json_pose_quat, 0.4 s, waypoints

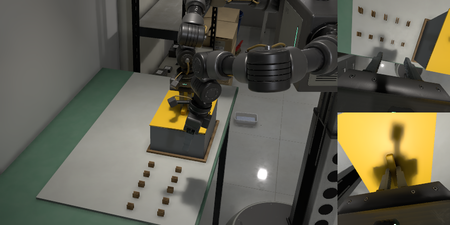R 491 24 986, -3 0 -100, 95 -30 -3, 16. L 502 302 1022, 20 -7 -98, -30 -95 0, 60. Base. Camera 620 1439 1824, -4 -85 -52, -100 3 2
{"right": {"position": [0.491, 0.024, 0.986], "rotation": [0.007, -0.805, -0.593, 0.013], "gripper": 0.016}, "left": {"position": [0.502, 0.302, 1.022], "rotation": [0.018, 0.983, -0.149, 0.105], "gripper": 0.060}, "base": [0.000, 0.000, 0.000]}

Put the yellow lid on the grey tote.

{"right": {"position": [0.489, 0.023, 0.981], "rotation": [0.005, -0.805, -0.594, 0.001], "gripper": 0.009}, "left": {"position": [0.502, 0.303, 1.022]}}
